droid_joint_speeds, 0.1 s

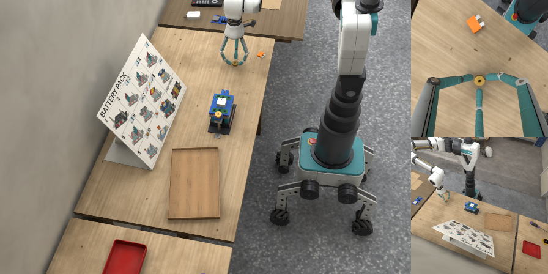R joints 111 43 -116 131 89 -71 -4, 468 -115 826, -1 0 -100, 0 100 0, 33, tips 0 -23 200, 20 11 200, -20 11 200. Torso joints 280. Base. Camera 269 1323 2176, 15 -60 -79, -98 -17 -6

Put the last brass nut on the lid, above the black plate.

[-0.02, -0.02, 0.00, -0.01, -0.02, 0.01, 0.02, 0.81, 0.000, 0.000, 0.000, 0.000, 0.000, 0.000, 0.000, 0.000, 0.000, 0.000, 0.000, 0.000, 0.00]
